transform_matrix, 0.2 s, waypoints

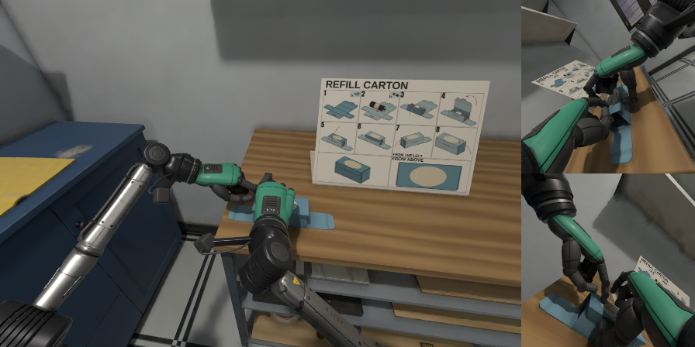R 545 36 56, 65 -1 -76, 76 -2 65, 33, tips 16 14 110, 15 80 111, 6 44 74, -10 40 66, -21 39 60. L 556 103 38, 9 -36 -93, -22 90 -37, 0, tips 33 -78 95, 28 -108 122, 6 -41 64, -10 -38 59, -22 -37 55. Base. Camera 176 10 427, 79 9 -61, 10 -99 -2
right matrix: 0.022 0.763 0.646 0.545 1.000 -0.017 -0.014 0.036 0.000 0.647 -0.763 0.056; gripper: 0.033; thumb: 0.016 0.014 0.110; index: 0.015 0.080 0.111; middle: 0.006 0.044 0.074; ring: -0.010 0.040 0.066; little: -0.021 0.039 0.060
left matrix: -0.971 -0.221 0.091 0.556 -0.239 0.904 -0.355 0.103 -0.004 -0.367 -0.930 0.038; gripper: 0.000; thumb: 0.033 -0.078 0.095; index: 0.028 -0.108 0.122; middle: 0.006 -0.041 0.064; ring: -0.010 -0.038 0.059; little: -0.022 -0.037 0.055
base: 0.000 0.000 0.000

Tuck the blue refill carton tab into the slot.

right matrix: 0.022 0.763 0.646 0.547 1.000 -0.017 -0.014 0.037 0.000 0.646 -0.763 0.055; gripper: 0.032; thumb: 0.016 0.015 0.110
left matrix: -0.972 -0.220 0.086 0.557 -0.237 0.911 -0.337 0.102 -0.004 -0.348 -0.937 0.033; thumb: 0.033 -0.079 0.094; index: 0.028 -0.103 0.123; middle: 0.006 -0.040 0.064
